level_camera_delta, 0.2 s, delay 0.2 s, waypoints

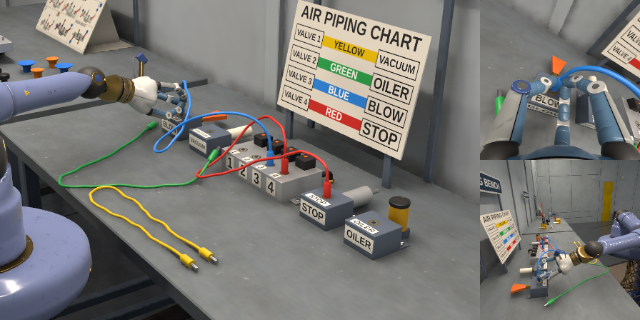R -142 630 1802, 76 37 54, 57 4 -82, 8, tips 0 -14 146, 10 6 144, 1 9 142. Base. Camera 714, 1 40 92, 100 -1 0

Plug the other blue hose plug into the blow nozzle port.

R500516500496500505516t500529481i470482474m520478477 B500500500
